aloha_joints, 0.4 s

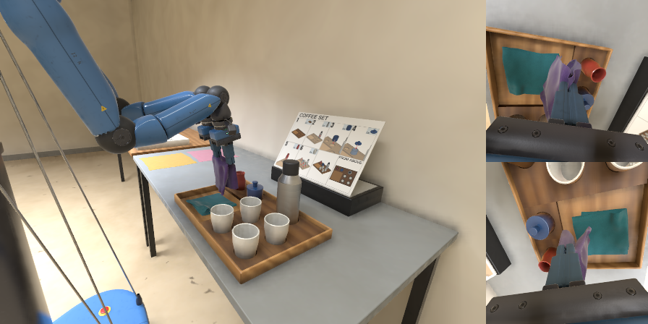R joints -8 16 97 -2 -101 -83, 563 -154 991, 21 0 -98, -98 -1 -21, 2. L joints -32 26 81 -6 -96 -60, 562 -52 992, 22 0 -98, 98 0 22, 2. Torso joints 798. Base. Camera 168 -848 1233, 52 80 -30, 84 -54 2
[-0.552, 0.460, 1.407, -0.112, -1.678, -1.041, 0.03, -0.143, 0.272, 1.693, -0.032, -1.758, -1.444, 0.02, 0.798, 0.000, 0.000, 0.000]

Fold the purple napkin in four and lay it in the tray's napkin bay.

[-0.562, 0.521, 1.254, -0.125, -1.566, -1.020, 0.05, -0.104, 0.293, 1.608, -0.028, -1.661, -1.480, 0.00, 0.798, 0.000, 0.000, 0.000]
